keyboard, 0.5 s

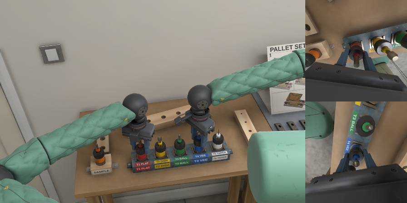R 114 948 921, 0 100 0, -59 0 80, 41. L -109 949 893, 0 100 0, 94 0 -33, 41. Base. Camera 1041, -4 63 78, 100 7 0

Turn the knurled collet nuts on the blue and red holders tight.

R> q3 z15 L> q3 z15
